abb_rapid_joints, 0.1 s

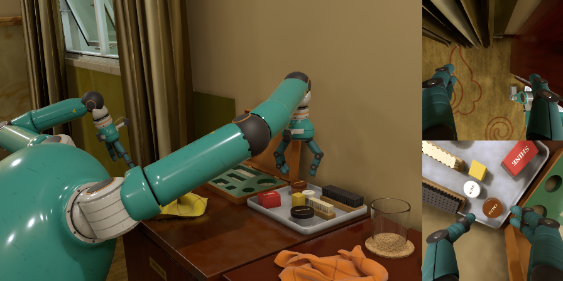R joints 142 46 -87 50 106 -100 -86, 669 -142 83, 0 0 -100, -52 85 0, 61, tips 0 -39 145, 12 39 146, -12 39 146. L joints 146 141 -88 139 -79 88 -60, 358 421 42, 33 0 -94, 1 -100 0, 126, tips 0 75 145, 12 -74 147, -12 -74 147. Torso joints 241. Base. Camera -139 -1131 520, 46 85 -26, 87 -50 -7
T_ROB_R: MoveAbsJ [141.6,46.1,-86.5,50.1,106.2,-100.4,-86.2], vmax, fine, tool0;
T_ROB_R: g_MoveTo 61.3;
T_ROB_R: Set_thumb [0.0,-39.5,145.3];
T_ROB_R: Set_index [11.5,38.9,146.4];
T_ROB_R: Set_middle [-11.5,38.9,146.4];
T_ROB_L: MoveAbsJ [145.8,140.7,-87.6,138.7,-79.3,88.2,-60.1], vmax, fine, tool0;
T_ROB_L: g_MoveTo 126.1;
T_ROB_L: Set_thumb [0.0,75.1,145.4];
T_ROB_L: Set_index [11.5,-74.1,146.5];
T_ROB_L: Set_middle [-11.5,-74.1,146.5];
Set_torso [241.2];
Set_base [0.0,0.0,0.0];

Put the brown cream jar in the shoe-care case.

T_ROB_R: MoveAbsJ [141.0,46.4,-86.4,51.0,106.0,-99.8,-85.7], vmax, fine, tool0;
T_ROB_R: g_MoveTo 61.6;
T_ROB_R: Set_thumb [0.0,-39.8,145.3];
T_ROB_R: Set_index [11.5,39.3,146.4];
T_ROB_R: Set_middle [-11.5,39.3,146.4];
